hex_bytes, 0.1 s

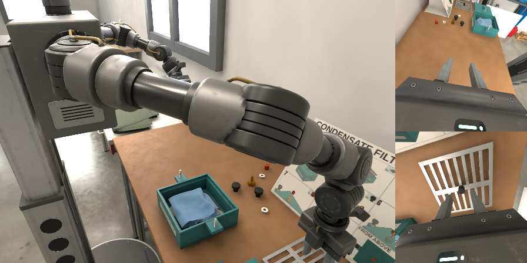R 288 574 392, 0 100 0, 46 1 -89, 42. L -64 439 1126, 33 53 -78, -92 -1 -40, 40. Base. Camera 1454, 0 48 88, 100 0 0

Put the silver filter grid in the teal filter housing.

8008018158008008009D7800800800800800800A2C800800800
